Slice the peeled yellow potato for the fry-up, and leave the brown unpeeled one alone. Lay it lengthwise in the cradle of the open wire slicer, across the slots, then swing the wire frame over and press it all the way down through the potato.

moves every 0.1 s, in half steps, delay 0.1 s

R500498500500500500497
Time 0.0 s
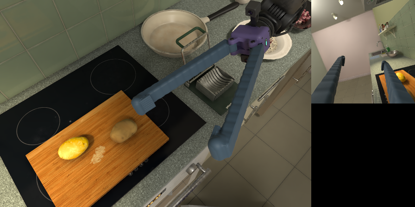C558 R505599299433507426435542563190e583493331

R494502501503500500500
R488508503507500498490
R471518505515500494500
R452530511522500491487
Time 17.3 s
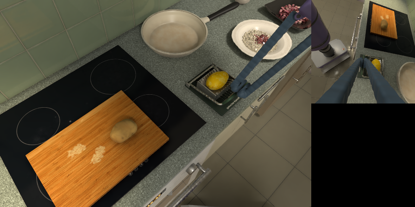C558 R567655360459590486434482573000e604475306

R504528495500500497500
R502522497
R500512497
hold
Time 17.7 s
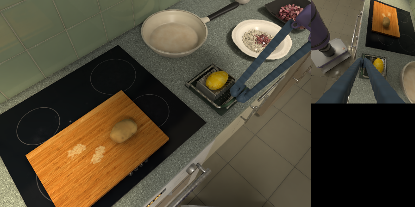C558 R568660360460591487434482573000e605477309

hold
R501504498
R504492501497500500510
R509470502
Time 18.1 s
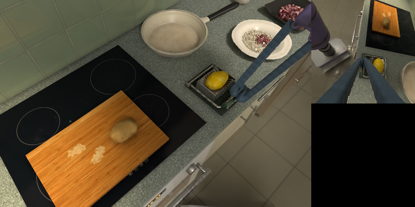C558 R568659360460591487434482573000e605476309

R512446501500500500540
R516426502500500500534
R518418506500500500540
R516426505498500499530
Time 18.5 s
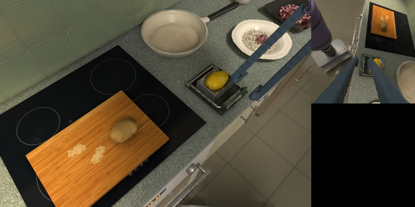C558 R571647360460591487435482573055e605473302

R512438504498500499524
R508458503
R506474502499498502500
R503486500
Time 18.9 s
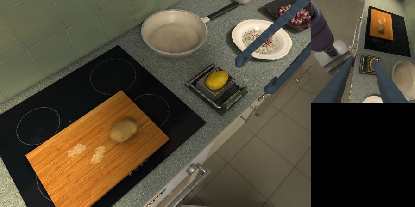C558 R574635361461591487434483573090e605469294

hold
hold
hold
hold
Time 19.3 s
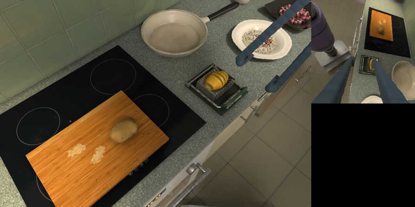C558 R574634361460591486434482573090e605469294

hold
hold
hold
hold
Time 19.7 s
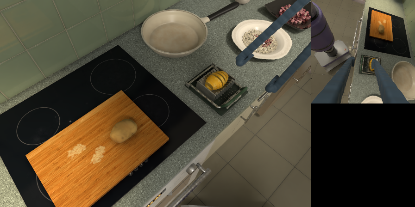C558 R574634361460591486434482573090e605469294

hold
hold
hold
hold
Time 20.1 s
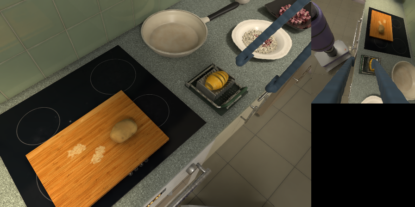C558 R574634361460591486434482573090e605469294

hold
hold
hold
hold
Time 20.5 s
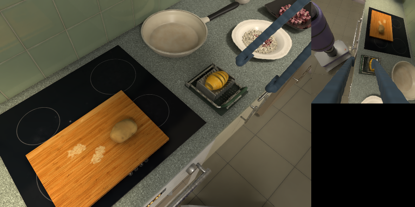C558 R574634361460591486434482573090e605469294

done
